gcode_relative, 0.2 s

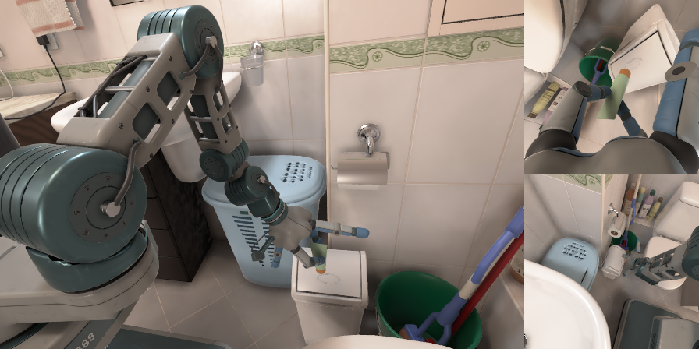R 453 343 493, 52 16 -84, -6 99 15, 14, tips 0 -14 157, 125 0 138, 0 18 154, -125 0 138. Camera 496 -158 1016, -26 83 -50, 97 23 -13

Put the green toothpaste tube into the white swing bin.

G91 G1 X7.5 Y3.5 Z-13.8 A-0.2 B-0.5 C-4.8 S0.1
